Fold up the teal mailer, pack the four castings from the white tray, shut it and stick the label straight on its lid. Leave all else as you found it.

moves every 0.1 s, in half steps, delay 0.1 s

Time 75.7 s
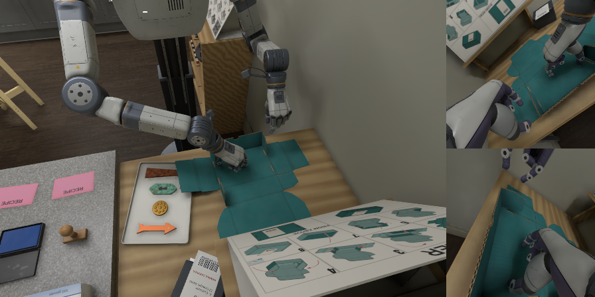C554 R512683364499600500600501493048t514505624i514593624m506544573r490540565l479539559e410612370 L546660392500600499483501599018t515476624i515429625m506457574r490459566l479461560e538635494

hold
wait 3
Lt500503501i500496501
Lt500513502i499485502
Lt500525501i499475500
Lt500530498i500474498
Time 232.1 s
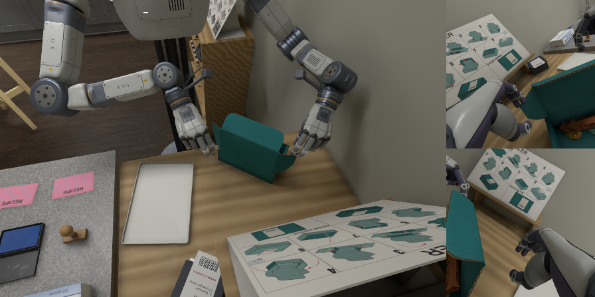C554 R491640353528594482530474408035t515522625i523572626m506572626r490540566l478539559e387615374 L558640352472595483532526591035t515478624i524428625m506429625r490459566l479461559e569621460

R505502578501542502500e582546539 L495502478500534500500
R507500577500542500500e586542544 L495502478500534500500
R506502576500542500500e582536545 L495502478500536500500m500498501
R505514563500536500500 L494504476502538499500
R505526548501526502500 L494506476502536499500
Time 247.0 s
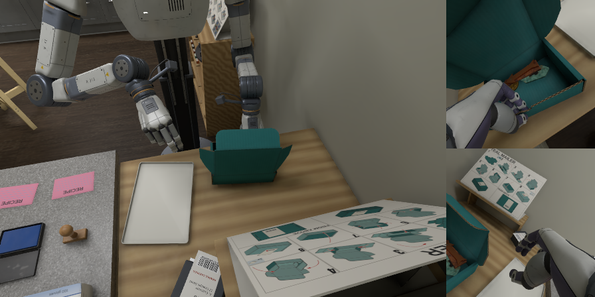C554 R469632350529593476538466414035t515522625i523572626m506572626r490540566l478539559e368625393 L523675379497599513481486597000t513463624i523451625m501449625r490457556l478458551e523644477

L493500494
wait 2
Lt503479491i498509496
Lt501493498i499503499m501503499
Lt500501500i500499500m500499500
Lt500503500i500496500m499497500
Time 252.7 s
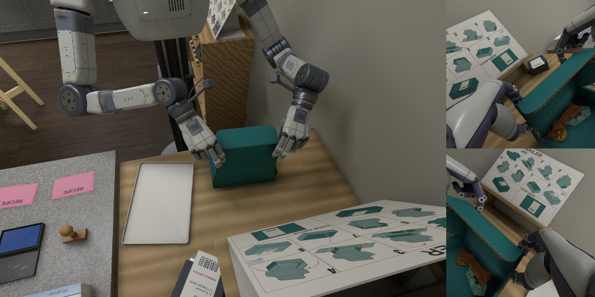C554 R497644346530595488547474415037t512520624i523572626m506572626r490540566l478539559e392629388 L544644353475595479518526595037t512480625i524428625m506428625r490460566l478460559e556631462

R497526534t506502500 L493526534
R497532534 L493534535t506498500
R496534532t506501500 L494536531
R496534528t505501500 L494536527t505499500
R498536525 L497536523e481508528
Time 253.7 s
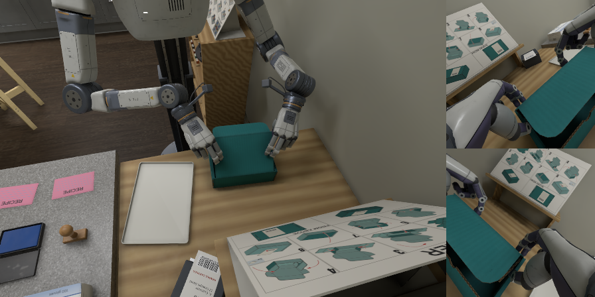C554 R496658358531594488546474415037t517521624i523574626m506572626r490540566l478539559e388635397 L542658365475594479518526595038t517479625i524426626m507427625r490460566l478460559e551634477

R497532503t500502500 L502534506t500498499
R499522503i500498499 L502524504
Ri499498499 Lt500493500i500503500m500503500r500500499
Rt501503499m501499499 Lt501492499i500503500r500500497l501500498
Rm501498499 Lt501492499
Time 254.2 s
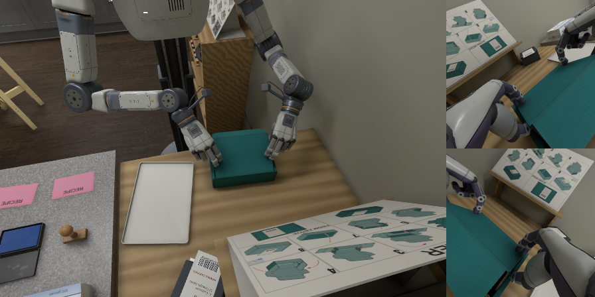C554 R495663359531594487546474415036t515520625i524571625m506573626r490540566l478539559e387636400 L543662366475594478518527595036t514479624i524429625m507427625r490460566l478460559e550634478

Rt501503499i500501500 Lm499503499r500500497l501500497
R497502499t501499500i500504501m500501500 L503504501r500500497
R483496496i500505501 L517500504t502496500r500500497l500500498
R463490494t501498500m499502500e462488492 L533496506t502498500i500501500m500502500r500499498l500500498
R449484493t499498500i500501500 L542492506t502500500i500500499m500501500l500499498
R446480497498500501500t499498500 L542490506t500504501i500498500m500499501r500500503l500500502
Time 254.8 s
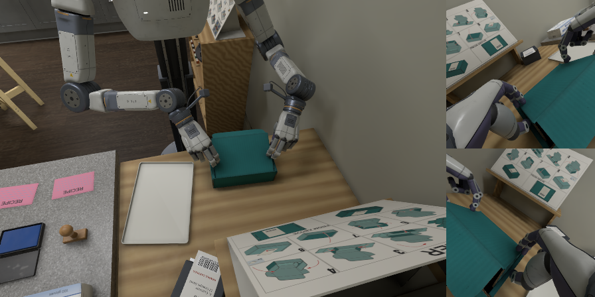C554 R492662358531594488546474415039t516521624i524575626m507574625r490540566l478539559e384635400 L545662366475594479518526595030t515474624i524430625m506429624r490460561l479460555e551633479

R458464518491502504500 L535492507502498499500i500498500
R473446544482506508500 L527494506503494501500r500501503
R487430566473508509500 L516496506503488501500r500500502l500500502
R495422576472508510500e528522530 L511496506503482501500r500500502
R513428571473508509500e552522521 L505498507505474502500l500500502
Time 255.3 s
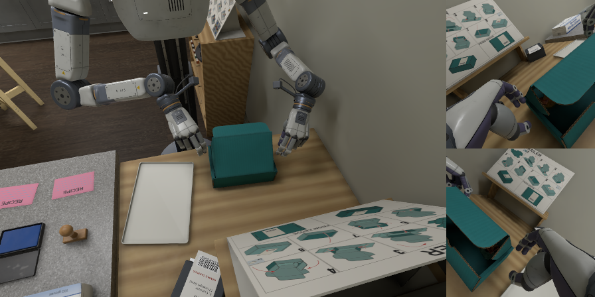C554 R483652364527594477545467417041t515519624i524575626m506575625r490540566l478539559e377635403 L553661368475595479515525596035t514478625i524428625m506428625r490460564l479460557e554631480

R535438557479506507500 L501500508505468502500
R568454538489504505500 L499500507505464502500
R592468522 L499500507505464502500i500501500
R602484505e612502494 L498500510506466504500
R596496492498500501500e596492490 L498502510505468502500
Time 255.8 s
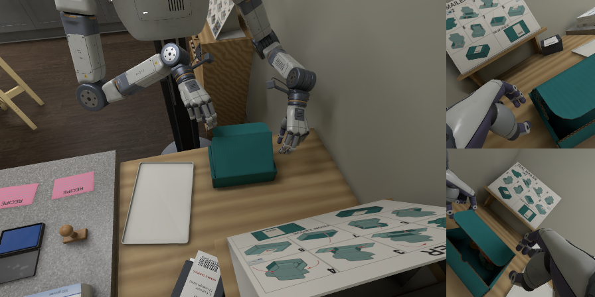C554 R493639376521591464543458420041t515519624i524575626m506575625r490540566l478539559e396640407 L553660369479595477489521597035t514478625i524428625m506428625r490460566l478460559e546635483

R588506482e580488488 L495502509507466501500
R579510477 L493502509507466501500
R553510482 L491502508507468501500
R524504490 L488504507505474502500
L484508503503484501500
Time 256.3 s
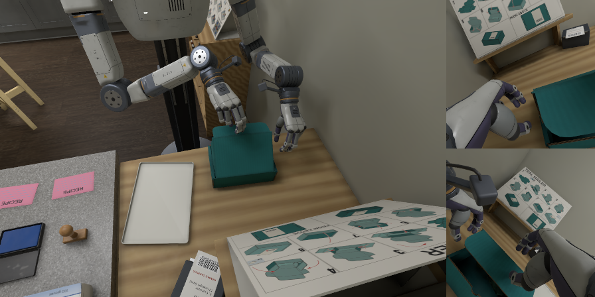C554 R513640372520591463544458421041t515519624i524575626m506575625r490540566l478539559e415637404 L553661372483596477462515591035t514478625i524428625m506428625r490460566l478460559e533640483

L478512500503492501500
L477518497
L479522496
L487526499
L496526502
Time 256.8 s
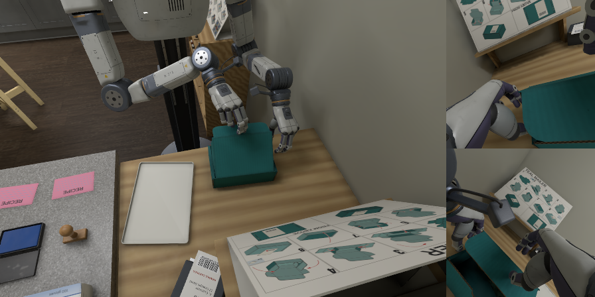C554 R514640372520591463544458421041t515519624i524575626m506575625r490540566l478539559e415637404 L548663372484596477455513588035t514478625i524428625m506428625r490460566l478460559e526642482

L503528501
L504536500t500501500
L504538498
hold
Lt497503501
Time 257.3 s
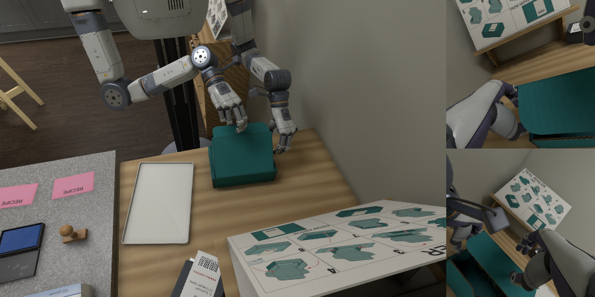C554 R513639373521590462543457421041t515519624i524575626m506575625r490540566l478539559e415637404 L548666373484596477455514588033t517476624i524428625m506428625r490460566l478460559e526642482

Lt496504501
hold
Lt495504502
Lt495505502
R507504491 Lt494505502
R510504487
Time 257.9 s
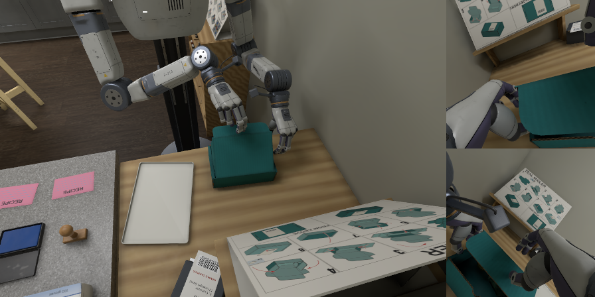C554 R513639372521590462543457421041t515519624i524575626m506575625r490540566l478539559e415637404 L548666373483596477455513589034t518477624i524428625m506428625r490460566l478460559e526642482

Lt493506501
hold
R506504493 Lt492506501
hold
Lt492506501
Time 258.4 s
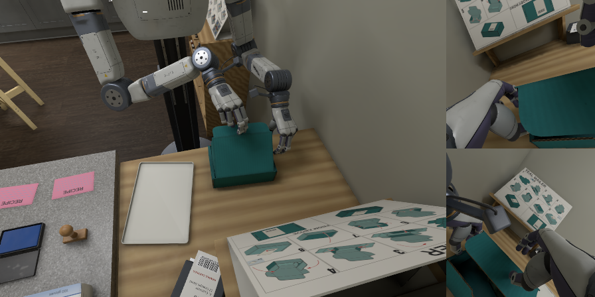C554 R514640371521590463543457421041t515519624i524575626m506575625r490540566l478539559e416637404 L548666372483596477455513589034t517477624i524428625m506428625r490460566l478460559e526642482

Lt492507502
hold
R506506489 Lt491507501
R507510482
R508520479 Lt491508500
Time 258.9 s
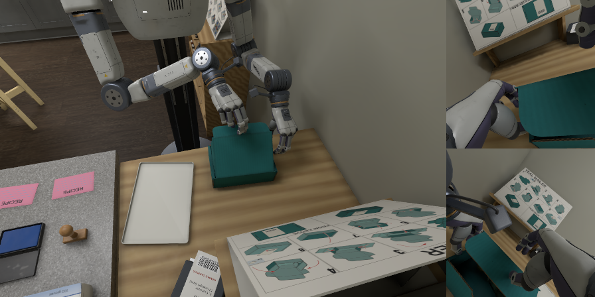C554 R514640371521590462543457421041t515519624i524575626m506575625r490540566l478539559e416637404 L548665372483596477455513588034t516477625i524428625m506428625r490460566l478460559e526642482

R507530482
R507538486 Lt491508501
R505542487
R506546489 Lt491509501
R504548490e487502501
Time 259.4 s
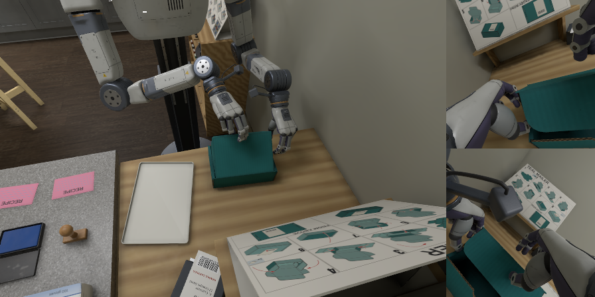C554 R514646369521590463543457421042t515518624i524575626m506575625r490540566l478539559e414638404 L548665372483596477455513588034t515477625i524428625m506428625r490460566l478460559e526642482

R505548487500500500500 Lt491510500
R505546485497500499500
R504544490495500498500t499503501 Lt491511500
R502542495495500498500t498505501 L504538498
R502540499494500496500
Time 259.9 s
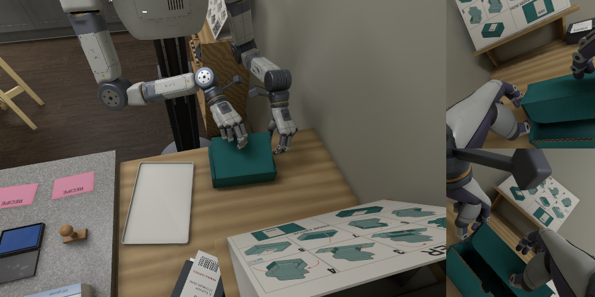C554 R515655368522590461543456421045t516515625i524575626m506575625r490540566l478539559e412638406 L548665372483596477455513588034t515477624i524428625m506428625r490460566l478460559e526642482

R501538502491500495500t498506500
R500538504490500496500t498505499
R501534506489500494500 Lt491511500
R501526502492500497500t498504499i500498500
Ri500497500
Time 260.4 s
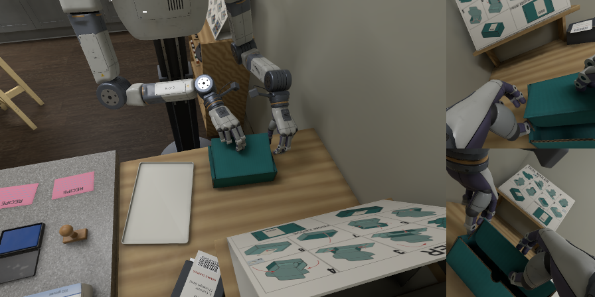C554 R514662371526585454541447425044t515518625i524578626m506576625r490541566l478539559e409640409 L548665372483596477455513588035t515478624i524428625m506428625r490460566l478460559e526642482

Rt498505499 Lt490511500
Ri499495499
Rm501499500
R504508498i499494499 Lt490510501
R500504511t499505499i500497500
R499504522503500503500t500507499m500498500e497504508
R499508529509500505500t501508499i500496500m499496499r500500497l501500498e499504509 Lt490509501
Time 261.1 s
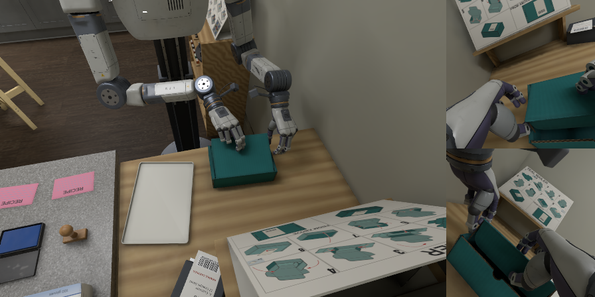C554 R514662371526584453540446426044t515518625i524578625m507577625r490541566l478539559e408641410 L548665372483596477455513588035t515478624i524428625m506428625r490460566l478460559e526642482

R500514526512500508500i500495499
R502520521515500509500i500494499m500494499r500500497l501500497
R502524514514500507500t499494501i500498500m500500501r500500502l500500502
R503528507509500507500r500500502l500500502
R503532503506500504500
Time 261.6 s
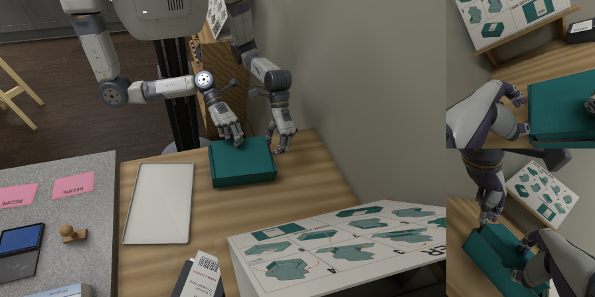C554 R513665378522589460542455422035t516524624i524574625m506575625r490540563l479539557e408642413 L548665372483596477455513588035t515478624i524428625m506428625r490460566l478460559e526642482

R504530500t500498500r500500501l500500501 Lt491509500
R504530498
R505528496m501497499
R505522496
R505516496
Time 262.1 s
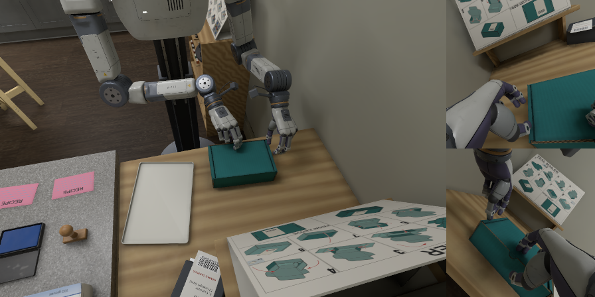C554 R512671379521590462543457421042t515519625i524575625m506577626r490540566l479539559e408642415 L548665372483596477455513588035t515478624i524428625m506428625r490460566l478460559e526642482

Rm500496500
Rm500495500 Lt491509501
Rm500494500
R505510496t500503500i500497500 L504534500t491512501i500496500m500497500
R505488496m500495500 L513510499
R504462494i500497500e503496488 L524482494503502497500t491514500i500497500
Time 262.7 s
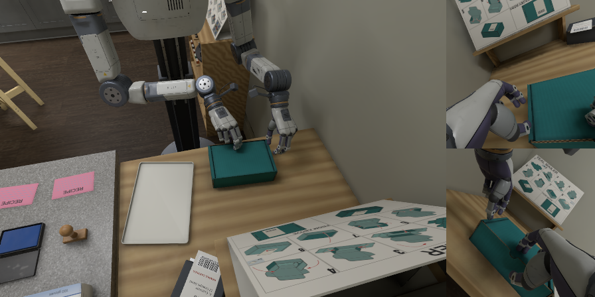C554 R512671379521590461543456421042t515519625i524575625m506578625r490540566l479539559e408642415 L548665372483596477455513588035t515478624i524428625m506427625r490460566l478460559e526642482

R505440485502502499500i500499500m500499500e505494481 L528458475508508494500
R500434474498504494500t500506499i500497499m500499499r500500499l500500499 L525440450514516492500t501502500
R493448447495510489500t500501500i500499500m500498500r500500501l501500500 L519438431522520491500t507494500
R487464414493516483500m500498500 L518442420526522489500t508492500
R487476393491522480500t500497500r500500501l500500501e495488472 L518444414528524490500t505494500e565464362
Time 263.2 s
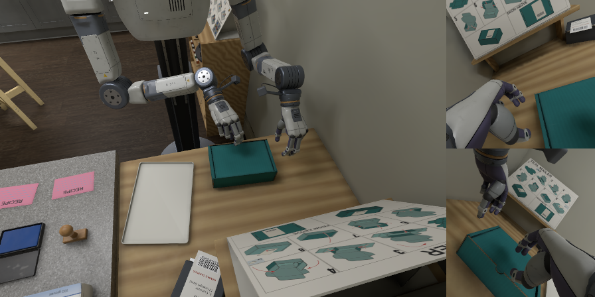C554 R513659374522589460539455420032t515524624i524571625m506573625r490540565l479539559e409641411 L553656365486598488463506593048t510488624i524425625m506425625r490460566l478460559e538641468

R486478386488522477500e497488468 L520446413528524490500
R487476388488522477500t500499500e500488470 L519446416528524490500t501498500
R485476393488522477500e506488473 L517448423528522488500
R487476393488522477500e512486473 L512460447518516492500
R486478391488522477500e516484471
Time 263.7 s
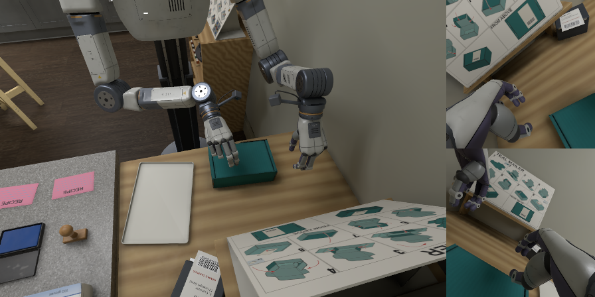C554 R509653347530581449515443419035t515522624i524571625m506572625r490540566l479539560e409638404 L557643345495599514482486597042t515482624i524425625m506425625r490460566l478460559e551629435

R486478391488522477500e520484470
R489476392488522477500e526480469
R490476394489522479500e532478469
R489478392489522479500e535474465
R485494398490520482500e529472461 L499502498
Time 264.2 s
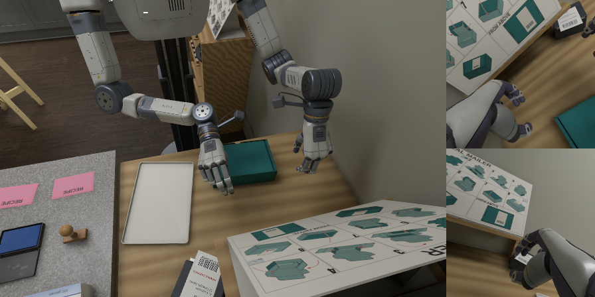C554 R507647323533570437492435424035t515522624i524571625m506572625r490540566l479539560e414634397 L558641343497598517485482597042t515481624i524425625m506425625r490460566l478460559e552626431

R484510405492514486500e521464452
R478532414494508492500e513464453
R476546423497504497500
R481540450
R491518480498500501500
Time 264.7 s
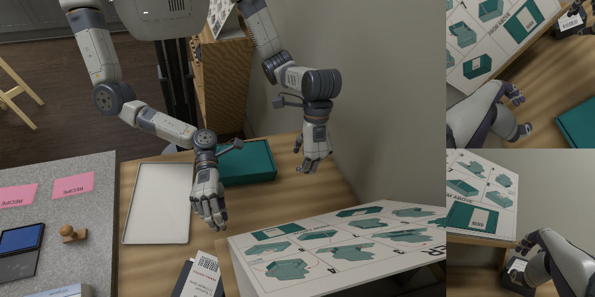C554 R503649299533562428475432431035t515522624i524571625m506572625r490540566l479539560e419626387 L558641342497598517485483597042t515481624i524425625m506425625r490460566l478460559e552626431

hold
hold
hold
hold
hold
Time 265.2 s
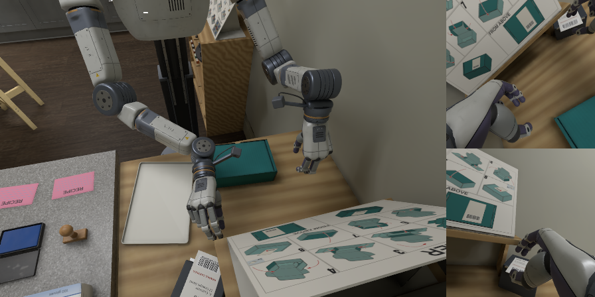C554 R501652295532561428475432431035t515522624i524571625m506572625r490540566l479539560e420626386 L558641343497598517485483597042t515481624i524425625m506425625r490460566l478460559e552626431

R499500503
R498498505
hold
R497500503
hold
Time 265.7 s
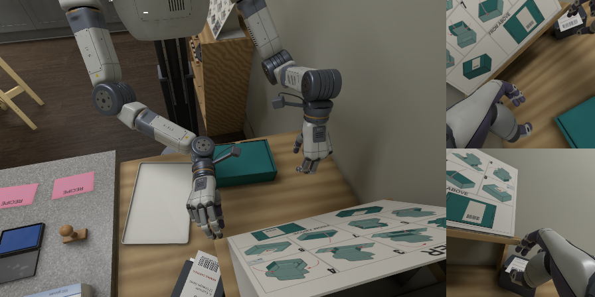C554 R500652296532561428475432431035t515522624i524571625m506572625r490540566l479539560e419626387 L558641343497598517485483597042t515481624i524425625m506425625r490460566l478460559e552626431

hold
hold
R499504498 L500504500
R499518498e499516498 L500518500e500518500
R502536499e500534500 L500536500e500536500
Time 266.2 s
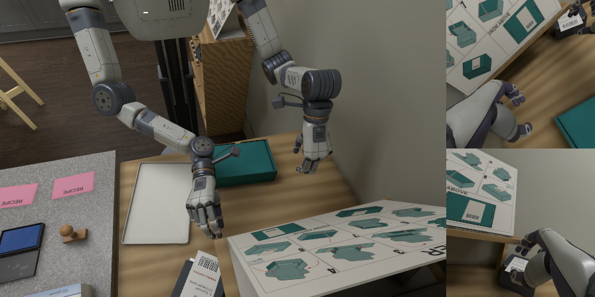C554 R500653296532561428475432431035t515522624i524571625m506572625r490540566l479539560e419626387 L558641343497598517485483597042t515481624i524425625m506425625r490460566l478460559e552627431

R502550499e500548500 L500552500e500548500
R502554499e503548501 L499554498e501550502
R500550500e500548500 L500550500e500548500
R501538502e497548499 L500538500e501544497
R500520500 Le500526496
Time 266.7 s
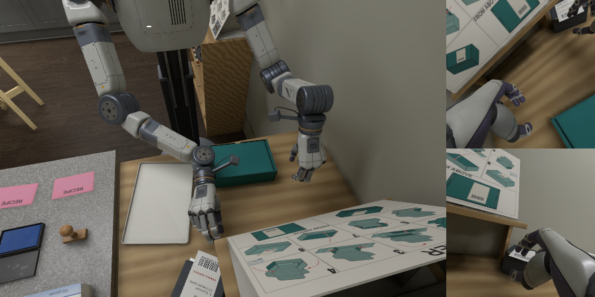C554 R500664296532561428475432431035t515522624i524571625m506572625r490540566l479539560e419636387 L558653343497598517485482597042t515481624i524425625m506425625r490460566l478460559e552637431

R500506500
hold
hold
hold
L500502500
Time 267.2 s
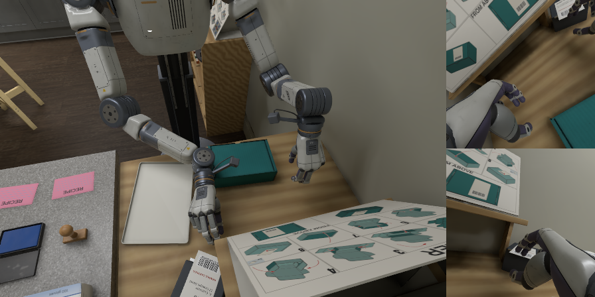C554 R500666296532561428475432431035t515522624i524571625m506572625r490540566l479539560e419640387 L558654342497598517485483597042t515481624i524425625m506425625r490460566l478460559e552640430

R495504489498500501500t500505500i500495500m500495500
R485506465493500503500
R480506448489500505500t500505500i500495500m500495500
R481506445491500504500t500504500i500495500m500495500e510470467
R485504454493500503500t500504500i500495500m500495500e508470468
R486502462t500504500i500494500m500495500e508472473
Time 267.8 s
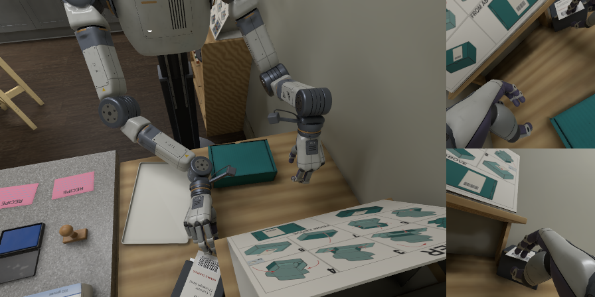C554 R498667289531558425477428435024t515527624i524566626m506567625r490540566l479539560e420636383 L558655343497598517485483597042t515481624i524425625m506425625r490460566l478460559e552640430

R488502472496500502500t500504500i500494500m500495500e507478482
R493500479t500504500i500494500m500495500e507482486
R496502486500500500500t500504500i500494500m500501500e504488490
Rt500504500i500494500
R498504494t500505500i500494500
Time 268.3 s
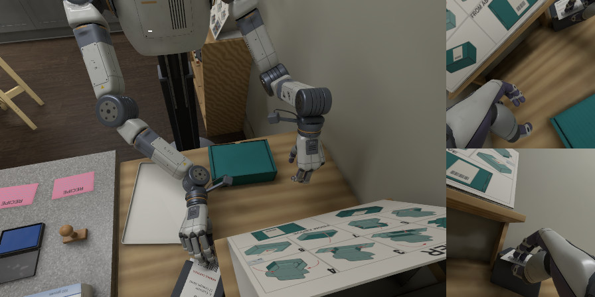C554 R495667282530556423478425437011t515533624i524557626m506560625r490540566l479539560e422631378 L558655343497598517485483597042t515481624i524425625m506425625r490460566l478460559e552640430

Rt500505500
Rt500501500i500498499
Rt500505498i499496498m500497499r500500499l500500499
R500500500t501510496i498494497m500494498r500500497l501500497
Rt501514495i498492497m500493497
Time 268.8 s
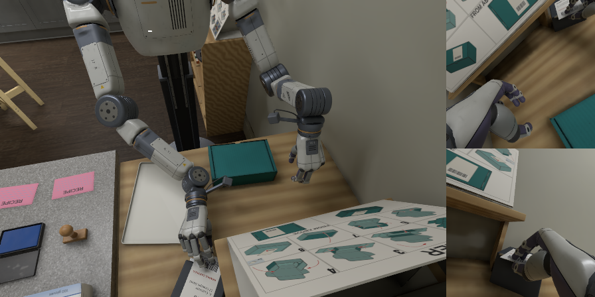C554 R495667281530556423477426437006t516536625i524552626m506563625r490540566l478539560e422631378 L558655343497598517485483597042t515481624i524425625m506425625r490460566l478460559e552640430

Rr500500497
Rt500510497i497491497r500500497l501500497
Rt500508497i497490496
Rr500500497
R499494498r500500497l500500498
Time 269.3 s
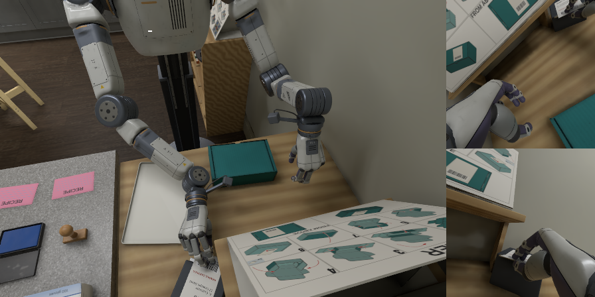C554 R495667281530556423477425437001t516540623i524552626m507560624r490540562l479539555e422631378 L558655343497598517485483597042t515481624i524425625m506425625r490460566l478460559e552640430

R498484496l500500498
R498474496m499497499r500501497l500500498
R498466496t500507498i497492497l500501498
R498460494496500502500t500505499i498494498m500500501
R498456494493500503500t501507497i498493497r499501499
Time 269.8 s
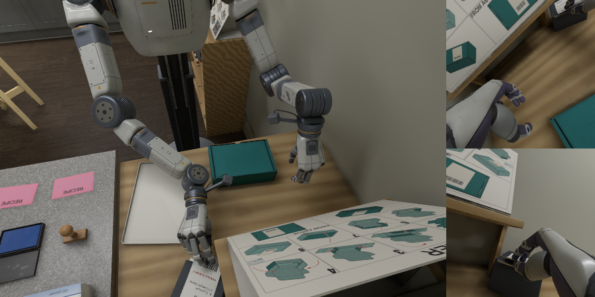C554 R495663280530556423477426437000t516540623i524551625m506556623r491541558l479540552e419630377 L558655342497598517485483597042t515481624i524425625m506425625r490460566l478460559e552640430

R495458498493500503500t501505499i499496499m500499500r499501499l500501499
R493460503492500501500m500498499
R491472519490500502500r500501499
R487482536488500503500t502506498i498494498m500496499l500501500
R485490547491500504500t502507498r500501499
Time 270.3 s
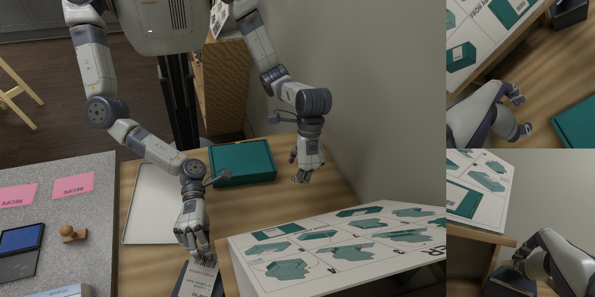C554 R493653280529552420479422442000t515540624i524550625m506557624r490542556l478541551e415630375 L558655342497598517485483597042t515481624i524425625m506425625r490460566l478460559e552640430

R484488550491500504500 L501500502500502500500
R489480550491500504500t502509497i498494498m500497498 L495500504498514501500
R493472551490500502500t502511496m500496498e467508505 L491502508496528502500
R499460553490498502500t502512496i498493498 L487502510496538502500
R501454554490498502500i498493497m499495498 L488502512494542502500
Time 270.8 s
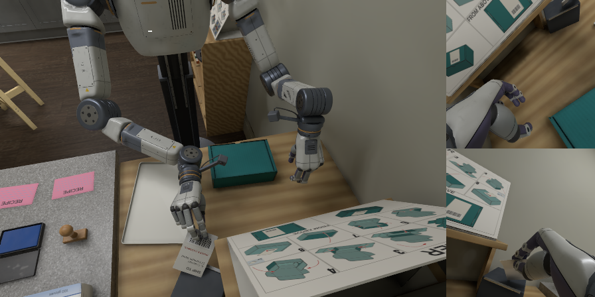C554 R490649291528547416481417447000t515540624i523549625m506556624r490543556l478542551e406635378 L557655343498599517490483598042t515481624i524425625m506425625r490460566l478460559e553640432

R506458560493496503500t503512496 L488502512495542504500
R513468566494492502500 L488502512495542504500
R522484578496486502500t503511496i499496498m500497498 L488502512495542504500
R530498585496482500500t503513496m500496498e482514514 L488502512494542502500
R536504589497478499500t503511496m500497498e487512514 L486502513495542504500
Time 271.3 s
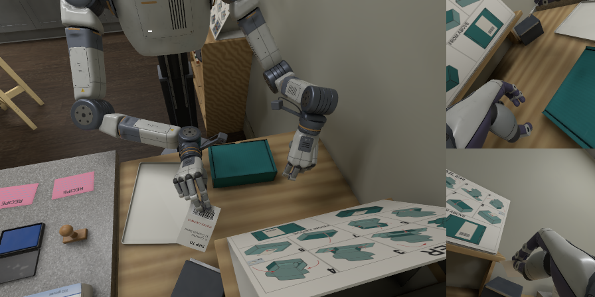C554 R493640308531542415486413452000t514540624i523547625m506555623r490543556l478542551e400637380 L554655346501599513528488595042t515481624i524425625m506425625r490460566l478460559e556640435

R536504591497476499500t503510497i499497499e488512514 L487500510495542504500
R536504591498476501500t503509497i499498499e489512515 L488500512495542504500
R536504589498476501500e494512516 L488502512494540502500
R536506591498476501500i499497499e495512515 L488502512496542502500
R536504591498476501500e499512513 L488502512497542503500
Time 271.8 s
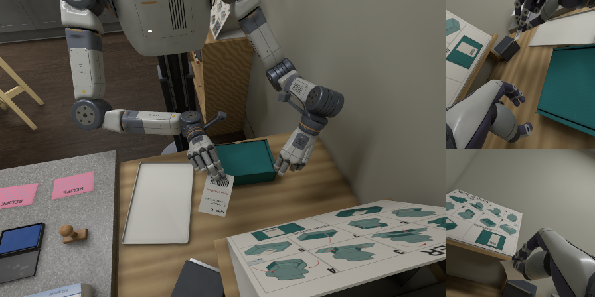C554 R501640327545540421494412452000t515540624i523548625m506555623r490543556l478542551e397640384 L551655348502600508557492582042t515481624i524425625m506425625r490460566l478460559e558638436

R536504591498476501500e502512514 L488502512495542504500
R536504589500478500500e504510514 L488502512495540504500
R533508588499478498500e506510515 L488502512495540504500
R528512586499480498500e507512517 L488500512495542504500
R517524575498486501500e503516523 L488502512496542502500
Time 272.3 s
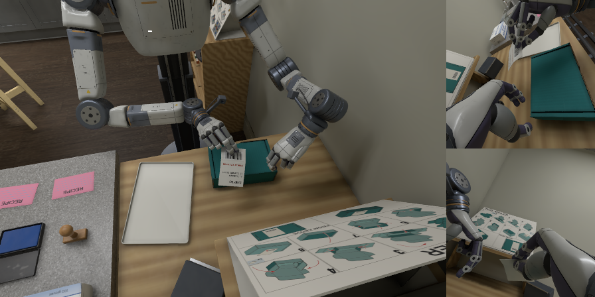C554 R511642352561540431504412453000t515540624i524549625m506555623r490543556l478542551e398643387 L548656351502600503583497555042t515481624i524425625m506425625r490460566l478460559e560636435

R506532565e500518526 L489502511496540502500
R498526542 L492500508496528502500
hold
hold
hold
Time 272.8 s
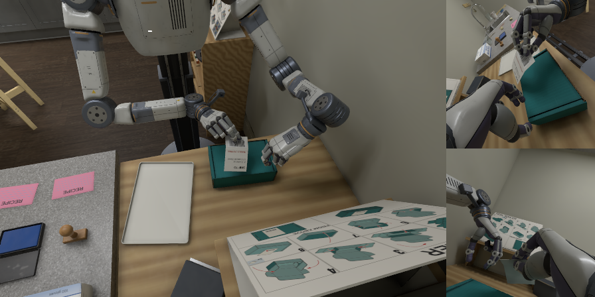C554 R513647365565539435507412454000t515540624i524549625m506555623r490543556l478542551e398646392 L546656353501600499595500531042t515481624i524425625m506425625r490460566l478460559e561635433

hold
hold
R500504500509500490500
R498506501516502480500
R498508501520504476500
